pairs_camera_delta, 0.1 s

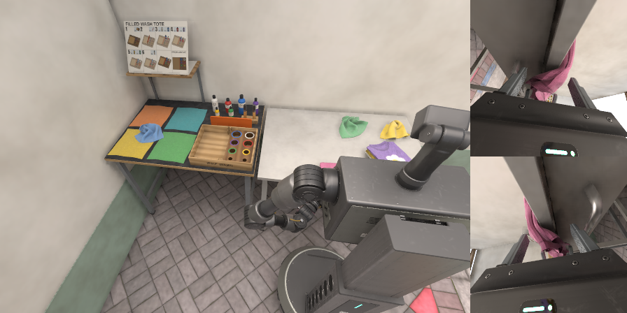R 640 193 1239, -42 -66 63, 6 67 74, 83. L 507 182 1262, 71 -55 44, -6 -67 -74, 83. Base. Camera 1855, -6 -67 -74

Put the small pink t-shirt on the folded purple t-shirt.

R: position x=+0 y=+0 z=-2 grip=-3 | L: position x=-1 y=-1 z=-2 grip=-3
